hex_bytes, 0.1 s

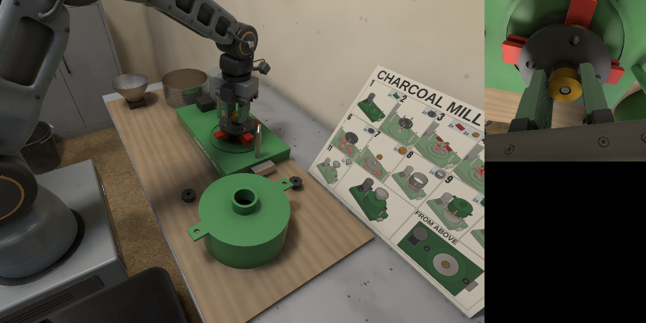R -11 396 620, 0 100 0, 83 0 -56, 30. Base. Camera 521, 0 67 74, 100 -1 0

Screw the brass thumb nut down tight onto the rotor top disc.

7FF80080080680C807FEB800800800
